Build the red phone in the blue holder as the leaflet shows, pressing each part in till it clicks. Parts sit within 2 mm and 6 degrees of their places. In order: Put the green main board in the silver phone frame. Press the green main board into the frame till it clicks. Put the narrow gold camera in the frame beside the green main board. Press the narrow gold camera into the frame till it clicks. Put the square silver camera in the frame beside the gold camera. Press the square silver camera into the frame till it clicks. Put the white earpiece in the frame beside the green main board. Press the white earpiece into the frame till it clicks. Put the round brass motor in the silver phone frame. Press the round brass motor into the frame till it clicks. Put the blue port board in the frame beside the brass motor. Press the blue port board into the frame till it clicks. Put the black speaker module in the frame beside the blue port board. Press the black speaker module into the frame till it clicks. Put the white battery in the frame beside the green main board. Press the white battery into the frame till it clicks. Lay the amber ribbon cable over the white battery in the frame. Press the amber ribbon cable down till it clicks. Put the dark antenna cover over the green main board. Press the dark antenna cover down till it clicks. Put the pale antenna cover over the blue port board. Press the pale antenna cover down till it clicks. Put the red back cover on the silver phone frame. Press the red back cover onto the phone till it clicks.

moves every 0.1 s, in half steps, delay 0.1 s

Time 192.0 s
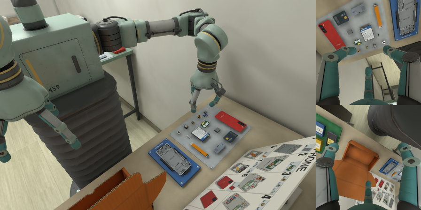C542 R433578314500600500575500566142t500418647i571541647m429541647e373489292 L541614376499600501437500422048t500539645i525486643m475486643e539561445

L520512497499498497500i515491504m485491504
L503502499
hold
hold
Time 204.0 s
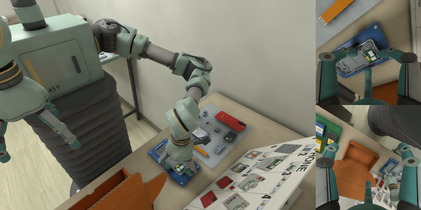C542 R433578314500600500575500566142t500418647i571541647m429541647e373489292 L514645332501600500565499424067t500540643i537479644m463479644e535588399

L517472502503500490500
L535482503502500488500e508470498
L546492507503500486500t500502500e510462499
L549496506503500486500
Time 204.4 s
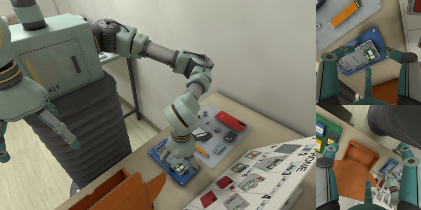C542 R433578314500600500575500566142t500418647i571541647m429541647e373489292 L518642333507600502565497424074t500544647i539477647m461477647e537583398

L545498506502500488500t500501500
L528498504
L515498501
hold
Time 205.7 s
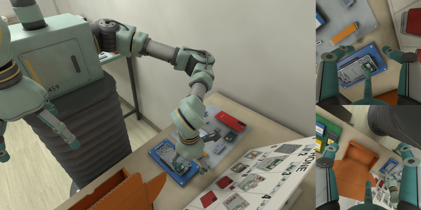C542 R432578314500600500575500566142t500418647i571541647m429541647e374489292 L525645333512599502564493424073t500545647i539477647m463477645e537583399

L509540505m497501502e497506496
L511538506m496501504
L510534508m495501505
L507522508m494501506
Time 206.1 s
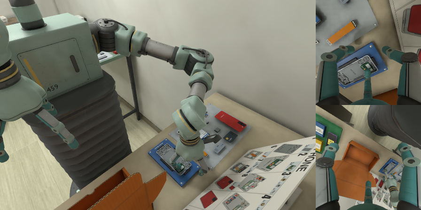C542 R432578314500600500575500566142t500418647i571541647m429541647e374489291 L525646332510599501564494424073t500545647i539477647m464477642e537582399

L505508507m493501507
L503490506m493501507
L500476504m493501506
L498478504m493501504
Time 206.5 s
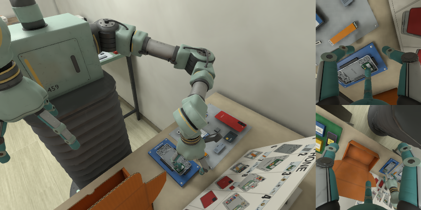C542 R433578314500600500575500566142t500418647i571541647m429541647e374489291 L526644333511599502565495424075t500545647i539477647m461477648e538580399

hold
Lm501500499
Lm504500497
L496494503m504500497
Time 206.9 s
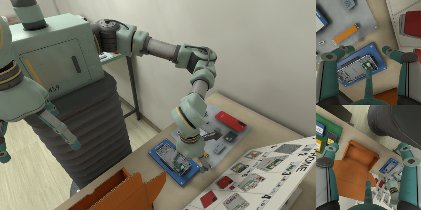C542 R433578314500600500575500566142t500418647i571541647m429541647e374489292 L526643333513599503565493424076t500545647i539477647m458478649e538579399

hold
L500492512t500493494i493504492m508504491
L507486529t500489490i489506488m511506487
L514482558499500502500t500488488i489506488m510505488
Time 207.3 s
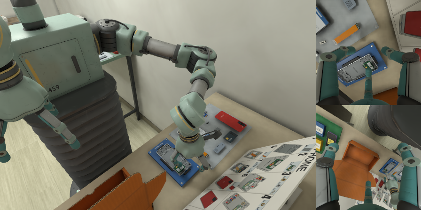C542 R433578314500600500575500566142t500418647i571541647m429541647e373489292 L526642334514599503564493424058t500538641i532482640m468482640e538578400

L522484589499502506500t500490492i491505493m509505493
L527490613498504508500i491505497m509505497
L531496626498504508500t500496498i491505499m509505499
L533498632498504508500t500497499i495503499m505503499
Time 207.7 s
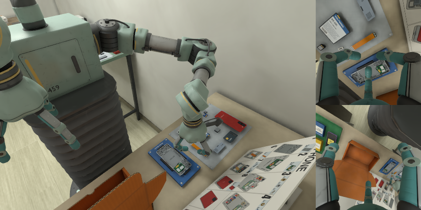C542 R433578314500600500575500566142t500418647i571541647m429541647e373489292 L530640350510599501563495423035t500528633i521488633m479488633e541576418

L533498632500504509500t500495500i495503500m505502500
L531496631500504509500t500493500m504502500
L531496631500504509500t500495500
L529502630501504507500t500496500
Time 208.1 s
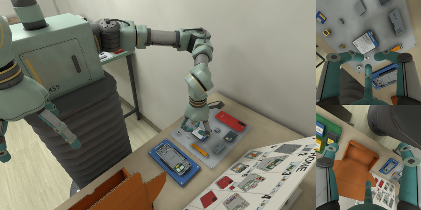C542 R433578314500600500575500566142t500418647i571541647m429541647e373489292 L536640372505600501562497421023t500521633i516491633m484491633e539573441

L530508628501504507500t500499499i497502498m503502499
L527518613499504506500t500494496i490506493m510506494
L523526592499502506500t500498499i497502499m502501499
L514526562500502504500t500500501i503498502m497498502
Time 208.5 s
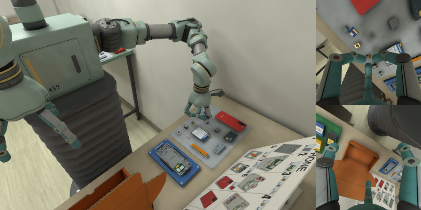C542 R433578314500600500575500566142t500418647i571541647m429541647e373489291 L541643391501600500560499420010t500516630i510494629m490494629e533570460

L506516535
hold
hold
hold
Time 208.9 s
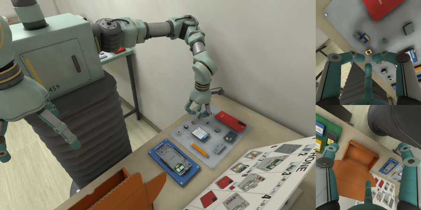C542 R433578314500600500575500566142t500418647i571541647m429541647e373489291 L542645396500600500560500420020t500518632i515491632m485491633e532569463

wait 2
L506510501500498500500
L513520500
L513530500
L509526500500498500500
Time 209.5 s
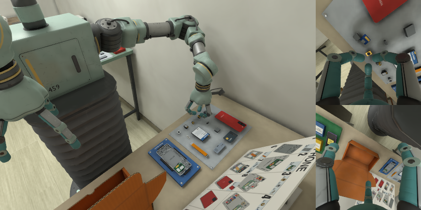C542 R433578314500600500575500566142t500418647i571541647m429541647e374489291 L543647396500600500560500420020t500518632i515491632m485491633e532570463

L502518501
hold
hold
hold
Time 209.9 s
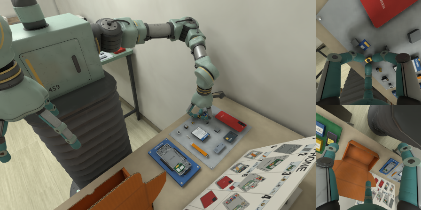C542 R433578314500600500575500566142t500418647i571541647m429541647e373489291 L545651396500600500561501421020t500518632i515491632m485491633e532571462

Lt500496500i497502500m504502500
Lt500495500i496502500m504503500
Lt500495500i496502500m505503500
Lt500496500i496503500m505503500
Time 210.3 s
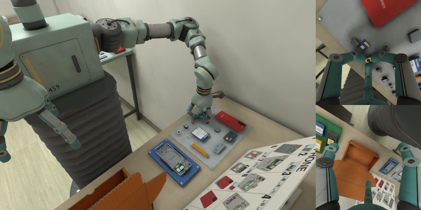C542 R433578314500600500575500566142t500418647i571541647m429541647e373489291 L545651396500600500561500421013t500514632i513493633m488493633e532571462

Lt500501500i500501500m501500499
Lt500499499i497502498m504502497
Lt500498498i495502496m505503496
hold
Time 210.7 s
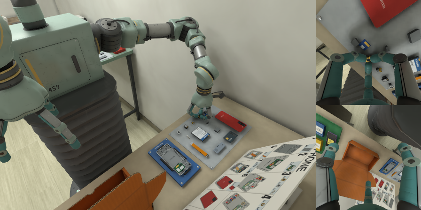C542 R433578314500600500575500566142t500418647i571541647m429541647e374489291 L545651396500600500561500421011t500514632i512494633m489494633e532571462

hold
L496482495
L492468486
L481454460
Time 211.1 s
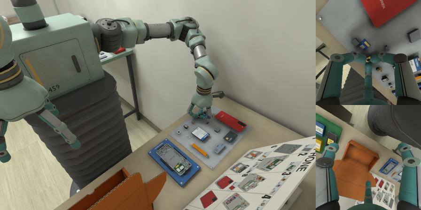C542 R433578314500600500575500566142t500418647i571541647m429541647e374489291 L545650396500600500561500421011t500514632i512493633m489494633e532571462

L468452430500498500500
L455464398500496500500
L448478378
L442490368500496500500
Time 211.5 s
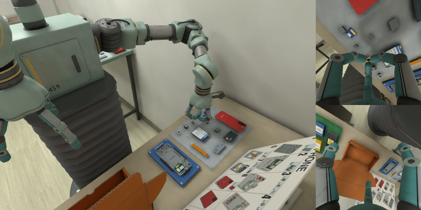C542 R433578314500600500575500566142t500418647i571541647m429541647e373489291 L539643381500600500562500422011t500514632i512493633m489494633e536573451

L441496365500496500500
L441496365498496499500
L441498365498496499500
L440500367498496499500
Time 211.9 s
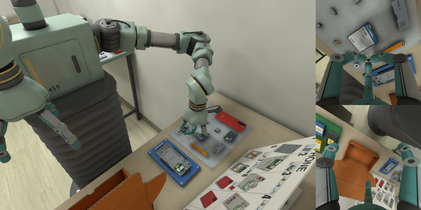C542 R433578314500600500575500566142t500418647i571541647m429541647e374489292 L531643362500600500564500423011t500514632i512493633m489494633e540577434

L443506371500496500500
L451516389500496500500
L460524414
L476520448
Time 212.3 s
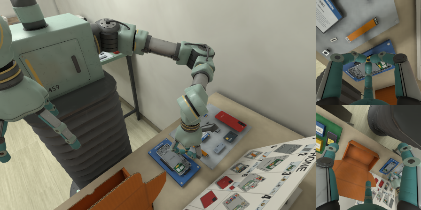C542 R433578314500600500575500566142t500418647i571541647m429541647e374489292 L521645340500600500566501424011t500514632i512493633m489494633e539583408

hold
hold
L497498501
hold
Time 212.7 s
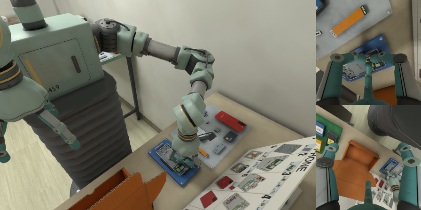C542 R433578314500600500575500566142t500418647i571541647m429541647e373489292 L520647336500600500566500425011t500514632i512493633m489494633e538584404

hold
L497502501
R497498501 L497508501500498500500
L496510503
L497508501
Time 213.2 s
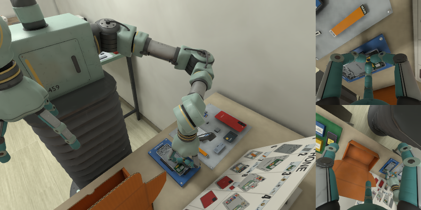C542 R433578314500600500575500566142t500418647i571541647m429541647e373489292 L519648336500600500566500425011t500514632i512493633m489494633e537585404

L497504501
hold
hold
hold
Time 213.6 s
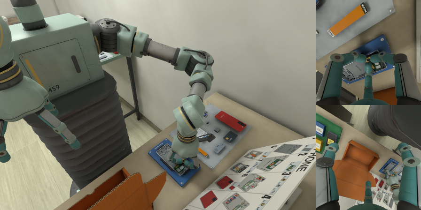C542 R433578314500600500575500566142t500418647i571541647m429541647e373489292 L519649336500600500566500425011t500514632i512493633m489494633e537585404

Lt500498499i496501497m504502497
Lt500499500i499500499m501501499
Lt500501500i501500500m499500500
Lt500502500i502499500m498499500
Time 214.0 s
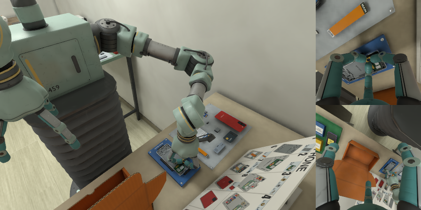C542 R433578314500600500575500566142t500418647i571541647m429541647e373489292 L519649336500600500566500425011t500514632i512493632m489494633e537585404

Lt500504500i503498500m497498500
Li504498500m497498500
Li502499500m496498500
Li501499500
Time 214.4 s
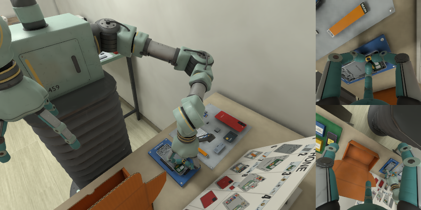C542 R433578314500600500575500566142t500418647i571541647m429541647e373489292 L519649336500600500566500425017t500517632i515492632m486493633e537585404

Lm499499500
hold
hold
L499486502501500498500t500509500i507496500m493496499
L497476501t500515502i514492504m486492503
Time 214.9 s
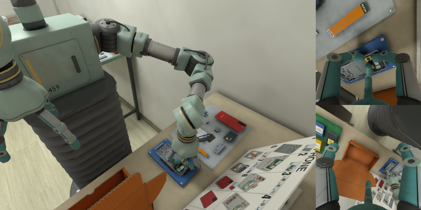C542 R433578314500600500575500566142t500418647i571541647m429541647e373489292 L519649336500600500566500425024t500520632i517490632m483490633e537585404

L497466501500500496500t500517508i520488513m480488513
L499464502501500494500t500518513i517490513m483490513
L505466503501500489500
L516470504501500489500
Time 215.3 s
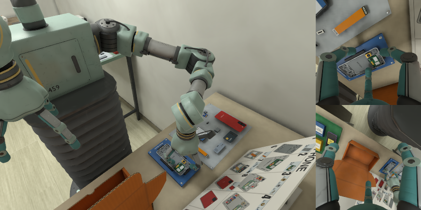C542 R433578314500600500575500566142t500418647i571541647m429541647e373489292 L520644337503600501566498425071t500542645i538478646m462478646e538582404

L530480507502500488500
L543488510502500488500
L548496512503500486500t500501500
L543498512504500489500
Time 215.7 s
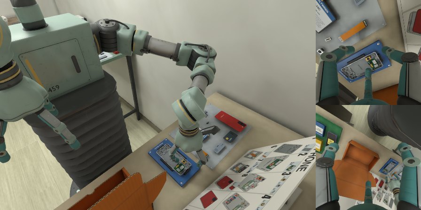C542 R433578314500600500575500566142t500418647i571541647m429541647e373489292 L526641338510599502566495425073t500544646i539477646m461478646e539578404

L527498508502500492500
L514496503
hold
hold
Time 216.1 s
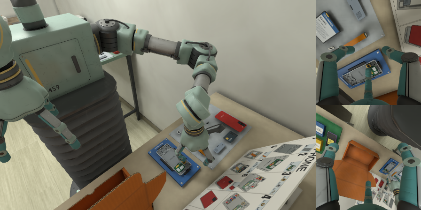C542 R433578314500600500575500566142t500418647i571541647m429541647e373489292 L530642339513599503566493425074t500545646i539477646m461478646e539577405

L497498501
hold
L497502501
L497510501
L497518501
L499522502
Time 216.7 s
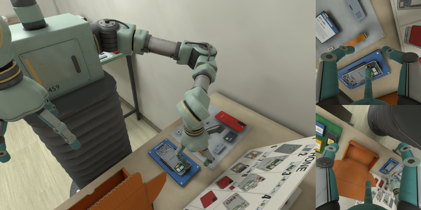C542 R433578314500600500575500566142t500418647i571541647m429541647e373489292 L530643339513599503566493425074t500545646i539477646m461478646e539578405

L501524503
L503530504
L504534505m499500501
L506538506
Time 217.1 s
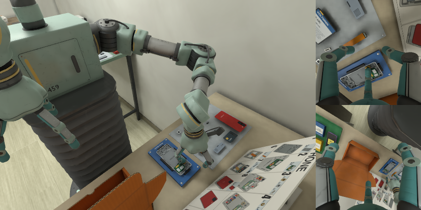C542 R432578314500600500575500566142t500418647i571541647m429541647e373489292 L530645338512599502566493425073t500545646i539477646m463478644e539579405

L508538507m496500504
hold
L510528508m494500506
L507516508m493500507
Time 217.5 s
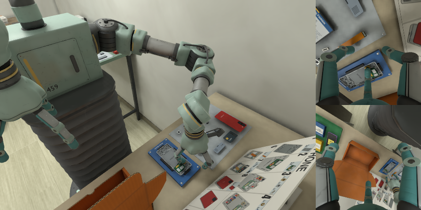C542 R432578314500600500575500566142t500418647i571541647m429541647e374489291 L529646338510599501566494425072t500545646i539477646m465477642e539581406

L505498507m492500507
L501482507m491500507
L499476506m491500505
Lm492500503
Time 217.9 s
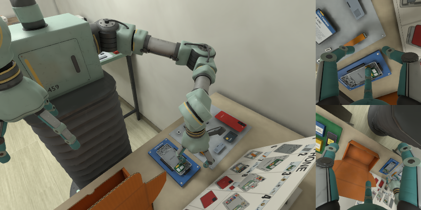C542 R433578314500600500575500566142t500418647i571541647m429541647e374489291 L530644339511599502566494425075t500545646i539477646m459477649e539579406

L495486502
Lm503500498
Lm505500496
L497496501501500498500m505500497
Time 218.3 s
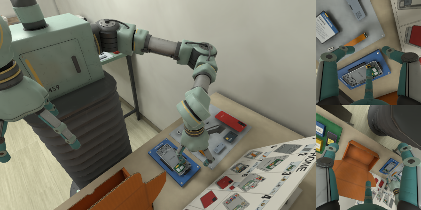C542 R433578314500600500575500566142t500418647i571541647m429541647e373489292 L530642339513599503566493425075t500545646i539477646m459478648e539578405

hold
hold
L491492516499498502500t500495495i495503495m504502496
L484484534t500491492i489507487m511506487
